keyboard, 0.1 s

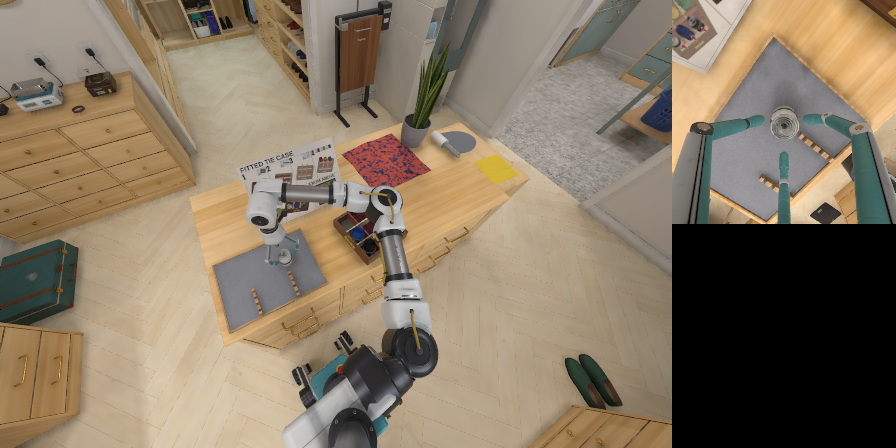R -210 827 372, 0 100 0, 60 0 -80, 68, tips 0 -40 200, 35 20 200, -35 20 200. Camera 924, 0 85 52, 100 0 0

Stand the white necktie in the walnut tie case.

> f6 x1
